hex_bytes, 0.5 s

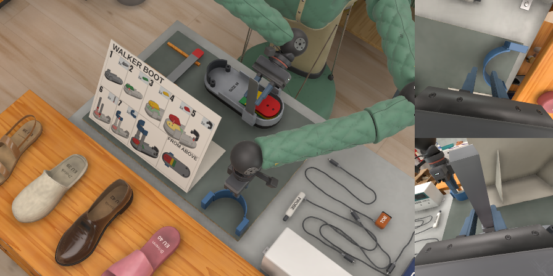R 175 1503 955, -58 42 -70, -77 1 64, 31. L 135 1572 682, 0 100 0, -64 0 -77, 30. Camera 1673, 2 88 48, 100 -2 0

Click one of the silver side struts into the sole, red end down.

7D18028178018127FF903801800800800800800B90
